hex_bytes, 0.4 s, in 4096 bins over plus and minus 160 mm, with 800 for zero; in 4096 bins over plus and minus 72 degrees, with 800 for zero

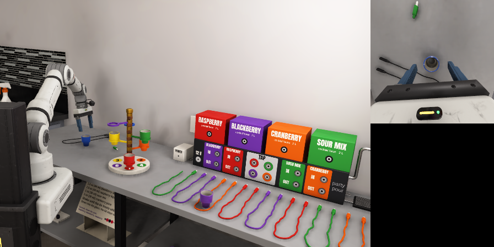R -564 544 1832, 17 98 -8, -43 0 -90, 80. Base. Camera 1518, 1 26 97, 100 -5 0

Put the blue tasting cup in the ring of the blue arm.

78F7DC8B47FF80280945F800800800
